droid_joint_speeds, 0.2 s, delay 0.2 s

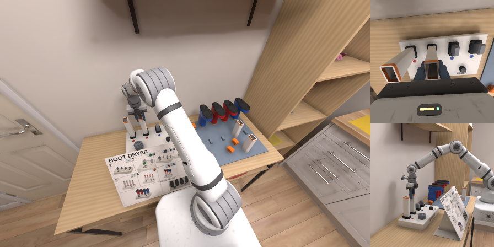R joints -22 44 79 0 57 22, 649 235 198, 0 0 -100, 0 -100 0, 30. Torso joints 581. Base. Head -17 47. Camera 0 127 792, 65 -20 -73, -29 -96 0

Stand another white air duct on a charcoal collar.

[0.00, 0.00, 0.00, 0.00, 0.00, 0.00, 0.63, 0.000, 0.000, 0.000, 0.00, 0.00, 0.00]
